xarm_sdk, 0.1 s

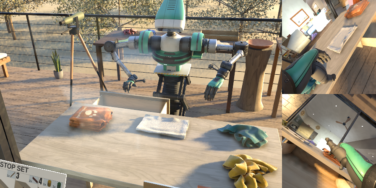R 363 -250 831, 81 13 -57, 56 8 82, 0, tips 65 96 80, 14 82 127, 4 83 111, -12 80 121, -25 35 89. L 506 347 942, 13 -9 -99, -86 48 -15, 52, tips 15 -13 124, 21 -80 125, 4 -81 125, -12 -81 122, -28 -83 109. Base. Camera 2069 417 1733, -85 -29 -45, -30 95 -4
right.set_servo_cartesian([363.1, -249.7, 830.7, 124.6, -0.3, 98.7])
right.set_gripper_position(0)
right.move_thumb(64.8, 95.8, 80.0)
right.move_index(13.6, 82.5, 127.4)
right.move_middle(4.3, 83.2, 110.7)
right.move_ring(-12.3, 79.6, 121.3)
right.move_little(-24.9, 35.3, 89.2)
left.set_servo_cartesian([505.8, 347.1, 941.6, -171.1, -1.0, -119.3])
left.set_gripper_position(462)
left.move_thumb(14.9, -13.2, 124.3)
left.move_index(21.1, -80.3, 125.3)
left.move_middle(3.8, -80.6, 124.9)
left.move_ring(-12.2, -81.0, 121.7)
left.move_little(-27.7, -82.7, 109.0)
base.move(0.0, 0.0, 0.0)

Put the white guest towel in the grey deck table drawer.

right.set_servo_cartesian([405.6, -241.6, 837.5, 128.3, 0.2, 99.7])
right.move_index(12.4, 82.0, 127.3)
right.move_middle(4.7, 84.6, 110.9)
right.move_ring(-12.8, 79.0, 121.3)
right.move_little(-24.9, 35.2, 89.1)
left.set_servo_cartesian([525.0, 328.4, 934.3, -171.4, -0.6, -116.3])
left.set_gripper_position(463)
left.move_thumb(15.0, -13.0, 124.3)
left.move_index(21.0, -80.5, 125.3)
left.move_middle(3.9, -80.6, 124.9)
left.move_ring(-12.1, -81.2, 121.7)
left.move_little(-27.7, -82.6, 108.7)
